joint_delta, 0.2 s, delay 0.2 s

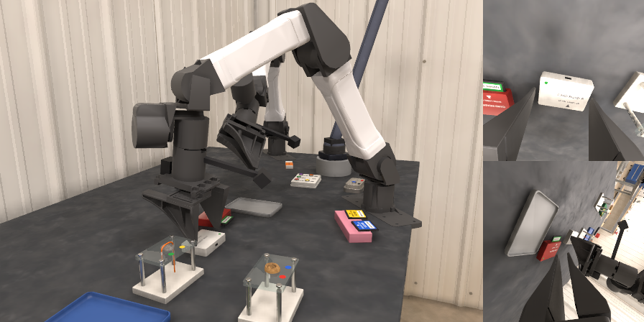R joints 58 23 107 -7 86 56, 303 184 91, 39 75 -53, -26 64 72, 12. L joints -7 31 85 59 84 -49, 452 363 30, 10 -10 -99, 68 74 0, 75. Camera 568 998 303, -27 -94 -23, -96 28 -2

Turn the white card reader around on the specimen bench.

L502506502484501505500
